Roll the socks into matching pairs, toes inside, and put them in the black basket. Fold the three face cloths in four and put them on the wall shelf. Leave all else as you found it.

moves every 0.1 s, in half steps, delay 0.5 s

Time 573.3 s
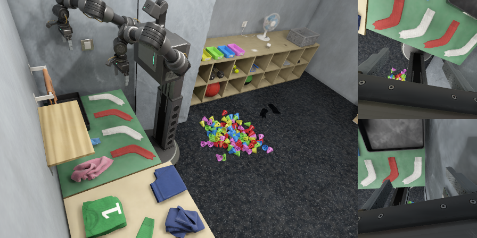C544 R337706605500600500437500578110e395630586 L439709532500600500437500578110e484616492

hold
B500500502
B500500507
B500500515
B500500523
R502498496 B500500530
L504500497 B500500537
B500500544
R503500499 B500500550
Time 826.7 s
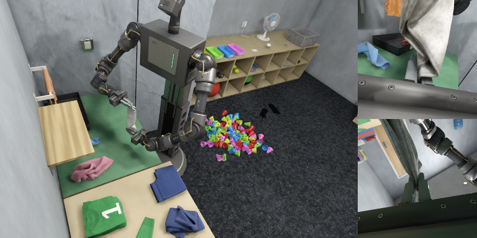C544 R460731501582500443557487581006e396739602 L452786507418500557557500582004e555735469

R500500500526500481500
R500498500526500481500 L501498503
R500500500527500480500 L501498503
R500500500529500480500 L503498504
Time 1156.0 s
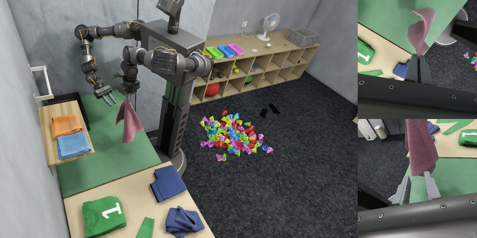C544 R425759531570542442436500423028e363688619 L457718496500600500564500577003e500626458

L502484501
L500488500
L500492500
hold
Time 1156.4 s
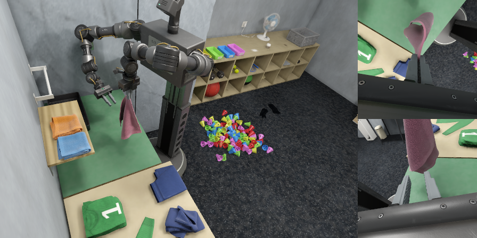C544 R425759531570542442436500423028e363688619 L457713496500600500564500576003e501622458

hold
hold
hold
hold
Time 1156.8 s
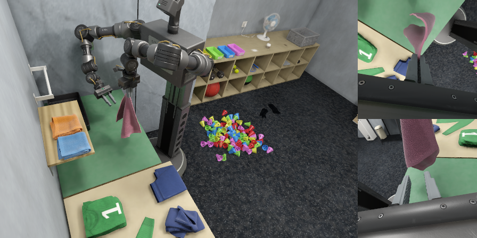C544 R425759531570542442436500423028e363688619 L457709496500600500564500577003e503620459

hold
hold
hold
hold
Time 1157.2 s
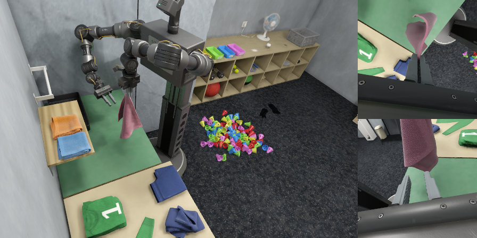C544 R425759531570542442436500423028e363688619 L457709496500600500564500577003e503620459

hold
hold
hold
hold
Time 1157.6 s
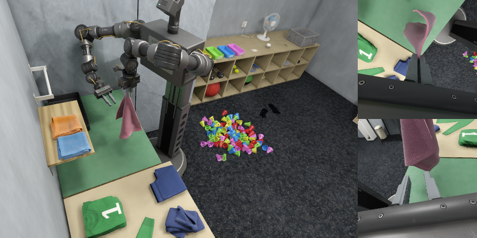C544 R425759531570542442436500423028e363688619 L457709496500600500564500577003e503620459

hold
hold
hold
hold
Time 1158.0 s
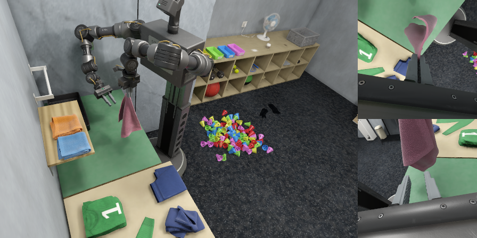C544 R425759531570542442436500423028e363688619 L457709496500600500564500577003e503620459

hold
hold
hold
hold
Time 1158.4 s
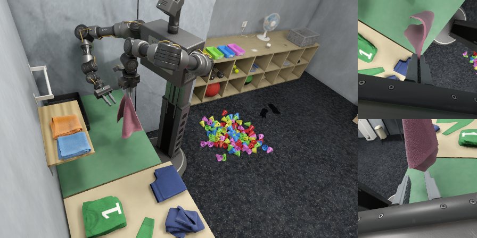C544 R425759531570542442436500423028e363688619 L457709496500600500564500577003e503620459

hold
hold
hold
hold
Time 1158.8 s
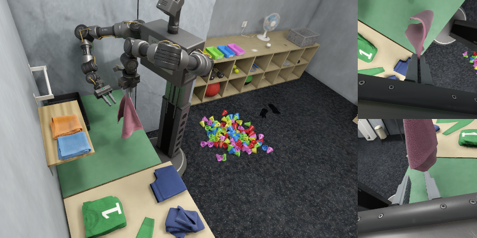C544 R425759531570542442436500423028e363688619 L457709496500600500564500577003e503620459

hold
hold
hold
hold
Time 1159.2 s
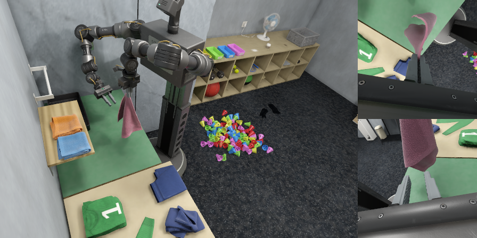C544 R425759531570542442436500423028e363688619 L457709496500600500564500577003e503620459

hold
hold
hold
hold
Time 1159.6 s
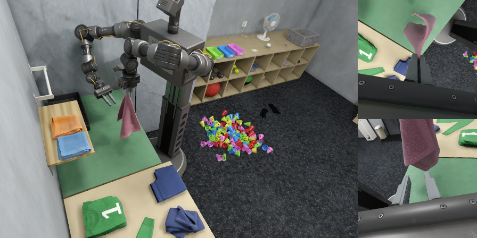C544 R425759531570542442436500423028e363688619 L457709496500600500564500577003e503620459

hold
hold
hold
hold
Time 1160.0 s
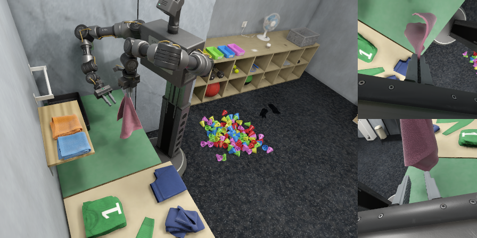C544 R425759531570542442436500423028e363688619 L457709496500600500564500577003e503620459

hold
hold
hold
hold
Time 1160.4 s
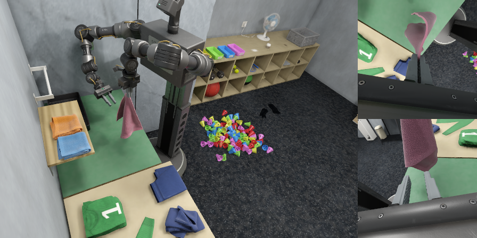C544 R425759531570542442436500423028e363688619 L457709496500600500564500577003e503620459

hold
hold
hold
hold
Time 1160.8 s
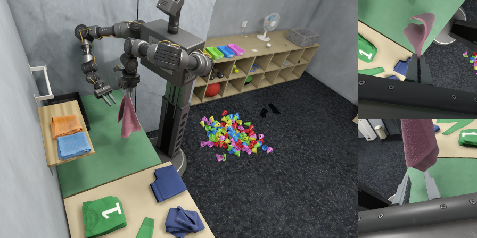C544 R425759531570542442436500423028e363688619 L457709496500600500564500577003e503620459

hold
hold
hold
hold
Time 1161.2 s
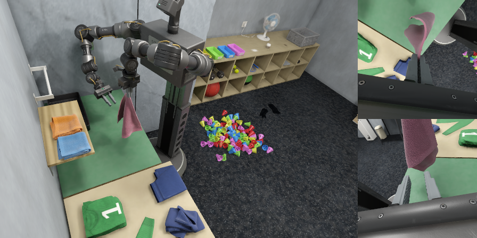C544 R425759531570542442436500423028e363688619 L457709496500600500564500577003e503620459

hold
hold
hold
hold
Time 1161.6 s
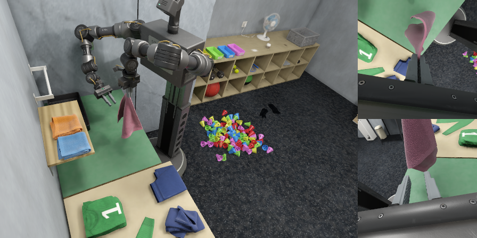C544 R425759531570542442436500423028e363688619 L457709496500600500564500577003e503620459

hold
hold
hold
hold
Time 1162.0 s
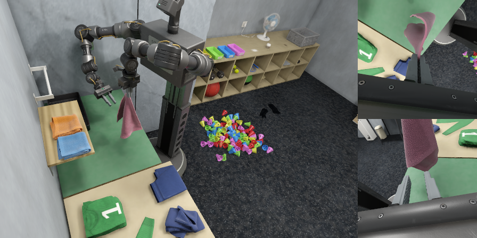C544 R425759531570542442436500423028e363688619 L457709496500600500564500577003e503620459

hold
hold
hold
R502500501500500500503
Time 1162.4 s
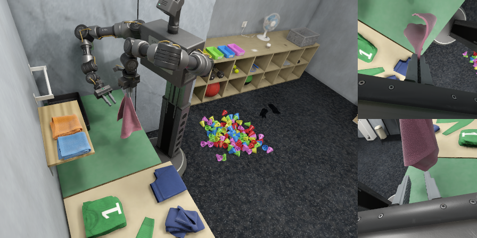C544 R425759531570542442436500423028e363688619 L457709496500600500564500577003e503620459

R503500499 L500498500500504500500
R505500498 L500498500500508500500
R505498498 L502500501500510500500
R507498499498500499500 L502500501501514498500
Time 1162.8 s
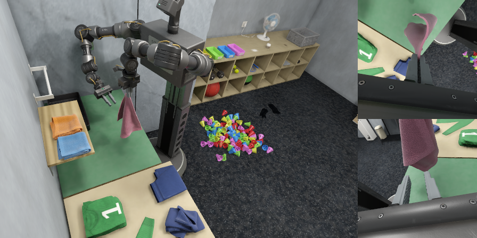C544 R425759531570542442436500423028e363688619 L457709496500600500564500577003e503620459

R510500498 L502500501501518498500
R512500497499498497500 L500500500500522500500
R513500495499498497500 L500500500500524500500
R513500495 L500500500500526500500
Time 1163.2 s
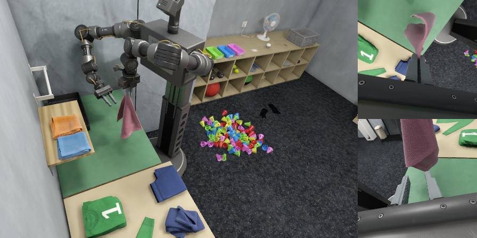C544 R426759531570542442436500423031e363688619 L457709496500600500567500574003e503620459

R515500496498500499500 L500498500500530500500
R518498495497500496500 L500498500500532500500e503490504
R518500495497498496500 L502500501500534500500
R520500496497498496500 L502500501500536500500
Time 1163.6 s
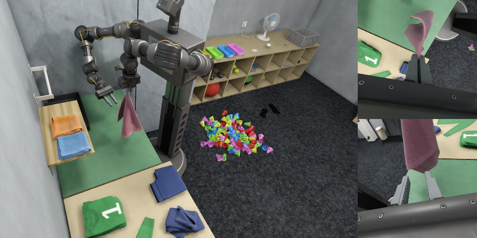C544 R428759530571541442436500423031e364689619 L457709496500600500576500565003e502619459

R520500494 L500500500502536501500
R520500494497500496500 L501500498502538501500
R520500494497498496500 L501500498500540500500
R522500495497498496500 L502500501500540500500
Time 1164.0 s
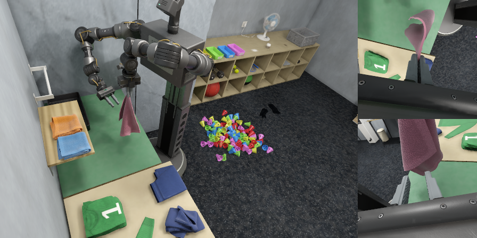C544 R431759529571539442437500423031e364691617 L457709496500600500587500549003e503619460

R522498495497498496500 L499498502500540500500
R520498494497500496500 L500500500500540500500
R520498494497500496503 L500500500500542500500e501490507
R521500492497498496500 L502500501500542500500
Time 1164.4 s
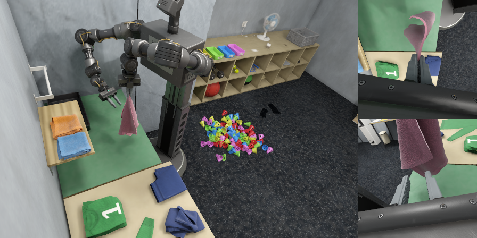C544 R435759528573536442437500422031e364693616 L457709496500600500597500525003e503618460

R523500493497498496500 L502498501500542500500
R520500494497498496500 L500498500500540500500
R522500495 L500500500500540500500
R520500494497498496500 L500500500500538500500
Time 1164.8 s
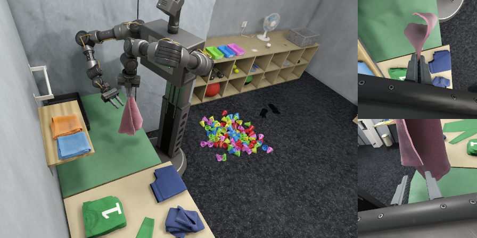C544 R439759527574534442438500421031e365695614 L457709496500600500600500501003e503617460

R520498494 L500500500500538500500
R518500495497498496500 L500500500500536500500
R518500495 L500500500500534500500
R518500495497500496500 L502500501500532500500
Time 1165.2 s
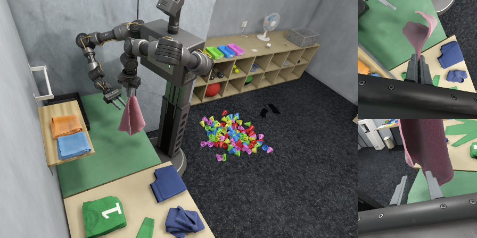C544 R443759526576531442439500421034e366698612 L457709496500600500595500469003e503616461

R518498495e503506488 L502498501500530500500
R515500496499498497500 L500498500500528500500
R512500497498498499500 L500500500500526500500
R511500496 L501500498500524500500
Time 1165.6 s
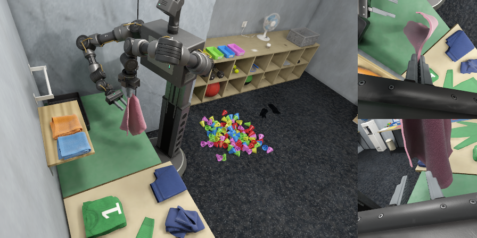C544 R447759524577528442440500420034e367701610 L457709496500600500584500446003e503616461

R510500498498500499500 L501500498500520500500e503492504
R510500498499500497500 L500498500500516500500
R507500499 L501500503500514500500
R505498498 L501500503500510500500
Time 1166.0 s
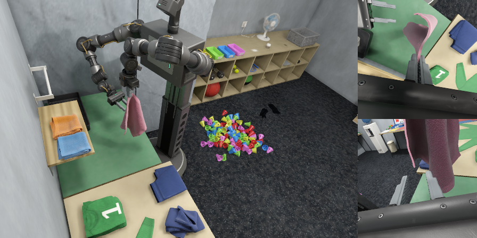C544 R450759523578526443441500420034e368702607 L457709496500600500571500430003e503615462

L500500500500506500500
R503500499
hold
hold
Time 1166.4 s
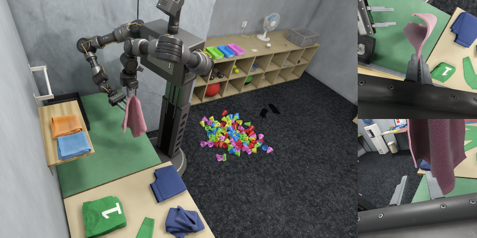C544 R452759523578525443441500419034e369703606 L457709496500600500562500421003e503614462

hold
hold
hold
hold
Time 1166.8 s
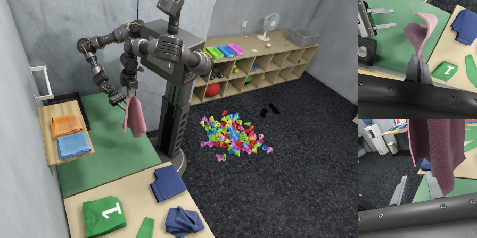C544 R453759523578524443441500419034e369704606 L457709496500600500559500419003e503614463

hold
hold
hold
hold
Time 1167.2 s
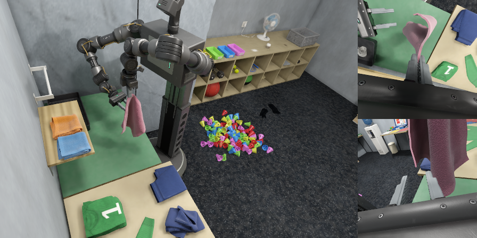C544 R453759523578524443441500419034e369704606 L457709496500600500559500419003e503614463

hold
hold
hold
hold
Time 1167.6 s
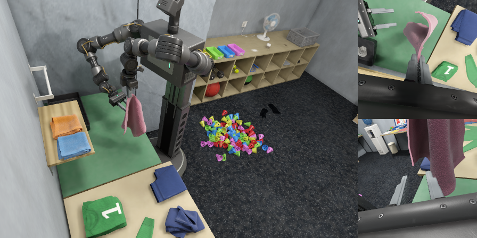C544 R453759523578524443441500419034e369704606 L457709496500600500559500419003e503614463

hold
hold
hold
hold
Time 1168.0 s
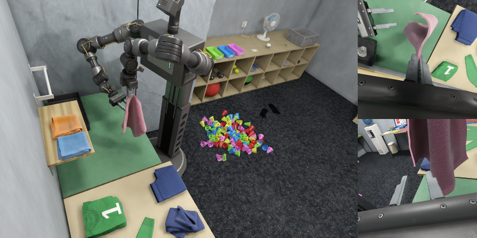C544 R453759523578524443441500419034e369704606 L457709496500600500559500419003e503614463

hold
hold
hold
hold
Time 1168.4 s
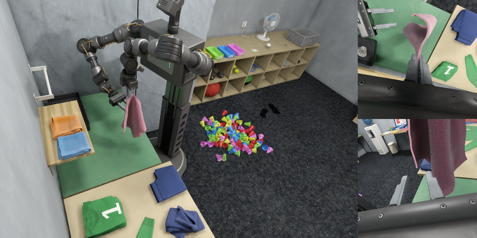C544 R453759523578524443441500419034e369704606 L457709496500600500559500419003e503614463

hold
hold
hold
hold
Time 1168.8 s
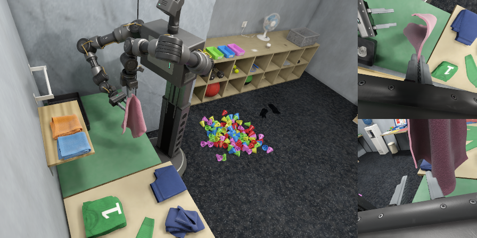C544 R453759523578524443441500419034e369704606 L457709496500600500559500419003e503614463

hold
hold
hold
hold
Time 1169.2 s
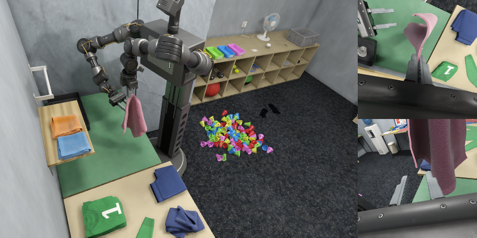C544 R453759523578524443441500419034e369704606 L457709496500600500559500419003e503614463

hold
hold
hold
hold
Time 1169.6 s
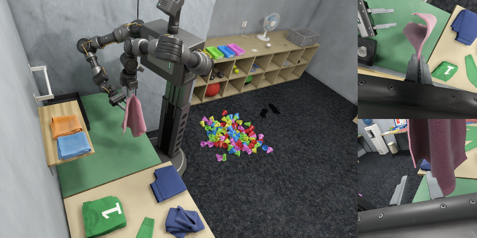C544 R453759523578524443441500419034e369704606 L457709496500600500559500419003e503614463

hold
hold
hold
hold
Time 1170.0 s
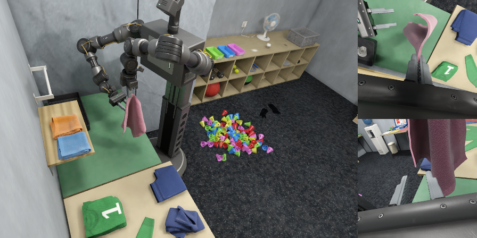C544 R453759523578524443441500419034e369704606 L457709496500600500559500419003e503614463

hold
hold
hold
hold
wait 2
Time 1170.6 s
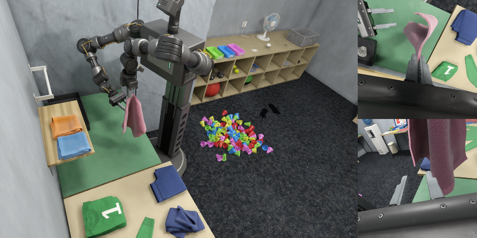C544 R453759523578524443441500419034e369704606 L457709496500600500559500419003e503614463

hold
hold
hold
hold
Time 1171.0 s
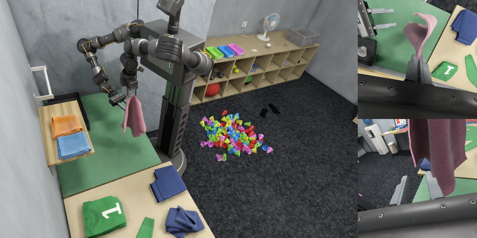C544 R453759523578524443441500419034e369704606 L457709496500600500559500419003e503614463

hold
hold
hold
hold
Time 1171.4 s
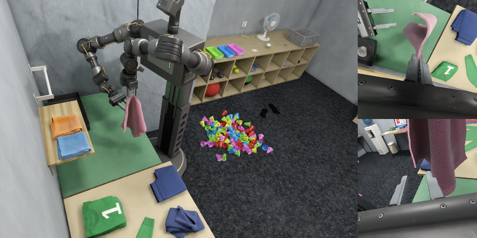C544 R453759523578524443441500419034e369704606 L457709496500600500559500419003e503614463

hold
hold
hold
hold
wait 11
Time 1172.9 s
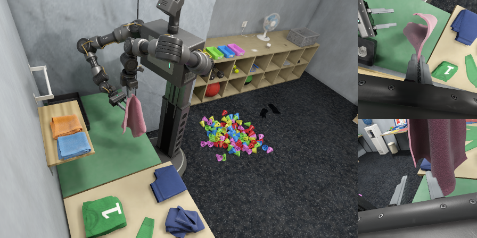C544 R453759523578524443441500419034e369704606 L457709496500600500559500419003e503614463

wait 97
R508502497
R518504495499502502500
R528506491501506503500
R536508490503506504500
R534508489503506504500
R526506492
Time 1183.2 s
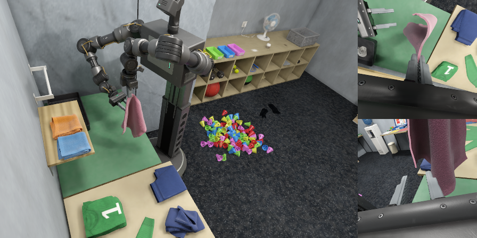C544 R453759523578524443441500419034e369704606 L457709496500600500559500419003e503614463

R515504496502504501500
hold
hold
hold
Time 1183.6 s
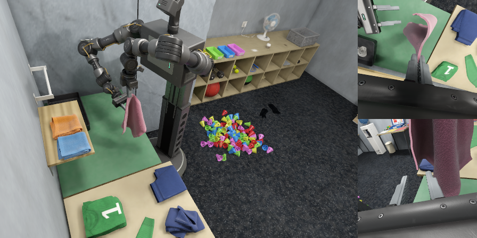C544 R459760521576526440438500421034e370707604 L457709496500600500559500419003e503614463

hold
R504500495
R511502490
R521502483
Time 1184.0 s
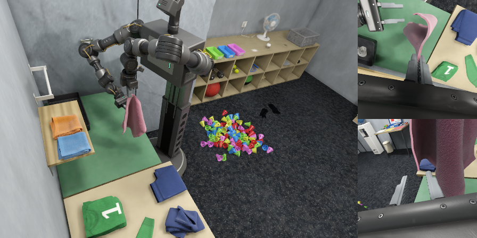C544 R461761520574527439436500423034e372709603 L457709496500600500559500419003e503614463

R527504480
R531504477e512514464
R531504477500500500497
R525504481
R518502486
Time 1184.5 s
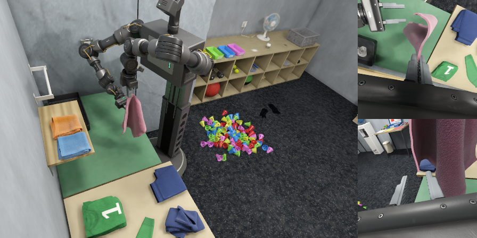C544 R463761519574527439437500423034e372710602 L457709496500600500559500419003e503614463

hold
R503500499
hold
hold
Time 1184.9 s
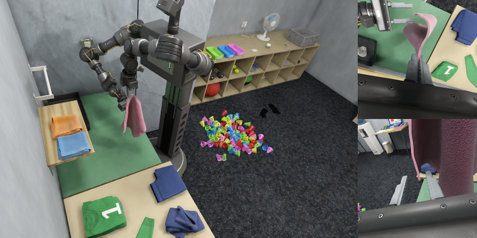C544 R468762514574527439437500423034e375713595 L457709496500600500559500419003e503614463

hold
hold
hold
hold
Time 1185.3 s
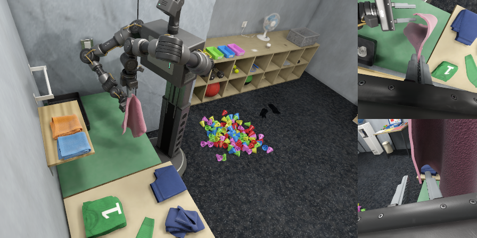C544 R470762513574527439437500423031e376714593 L457709496500600500559500419003e503614463

hold
R505502498500500500497
R510506493500500500490
R511506492
R508506493
R504504495
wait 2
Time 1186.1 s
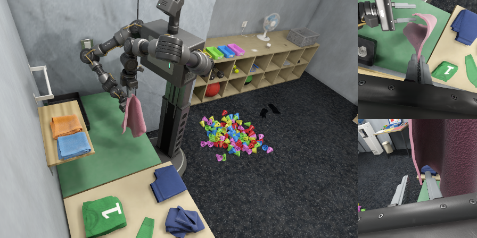C544 R470762513574527439437500423031e376714593 L457709496500600500559500419003e503614463

R500498500500500500492
R503500499
hold
hold
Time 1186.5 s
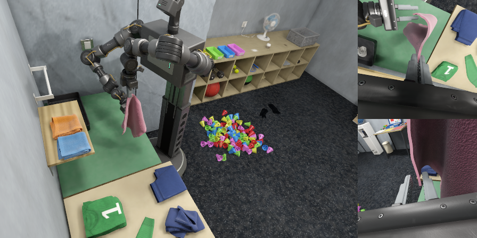C544 R472763512574527439437500423021e378716592 L457709496500600500559500419003e503614463

hold
R500500500500500500487
hold
hold
hold
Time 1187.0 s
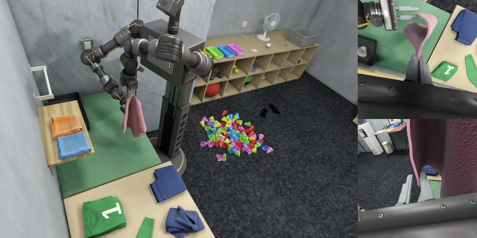C544 R472763512574527439437500423013e378716591 L457709496500600500559500419003e503614463

hold
hold
hold
hold
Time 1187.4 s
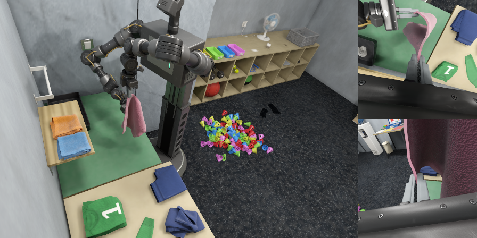C544 R472763511574527439437500423002e378716591 L457709496500600500559500419003e503614463

hold
hold
hold
hold
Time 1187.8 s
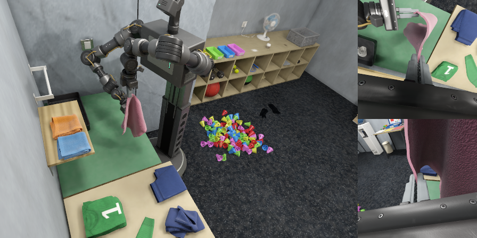C544 R472763511574527439437500423002e378716591 L457709496500600500559500419003e503614463

hold
hold
hold
hold
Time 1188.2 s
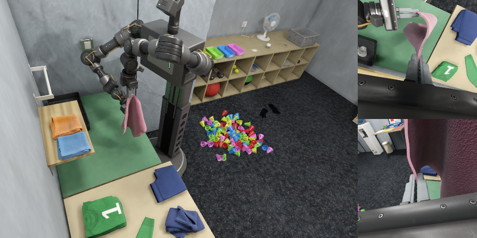C544 R472763511574527439437500423002e378716591 L457709496500600500559500419003e503614463

R499498502 L503500499500498500500
R496498503501500503500 L504500497500496500500
R494500504503500504500 L504500495500490500500
R492500507504502506500 L506502496500486500500
R489500508506502507500 L507502494500480500500
